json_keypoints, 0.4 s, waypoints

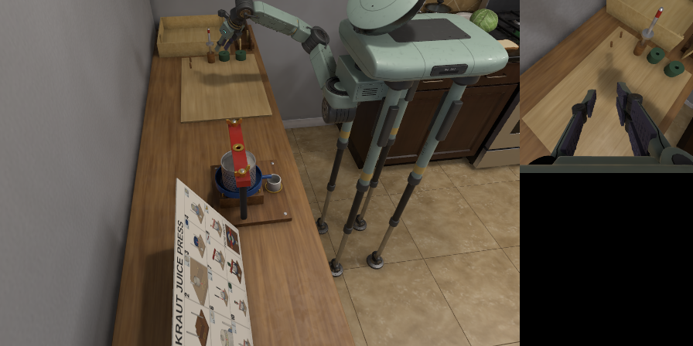R 649 -400 223, 38 -43 -82, -76 -65 0, 34. Base. Camera 709 1066 907, -11 -69 -71, -99 15 1
{"arm": {"points": [604.0, -348.1, 321.5, 669.5, -382.7, 223.4, 628.9, -417.8, 223.3]}, "base": [0.0, 0.0, 0.000]}

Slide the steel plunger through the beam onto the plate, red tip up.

{"arm": {"points": [619.0, -478.5, 294.2, 687.8, -531.6, 207.2, 643.3, -561.6, 206.9]}, "base": [0.0, -0.1, 0.000]}
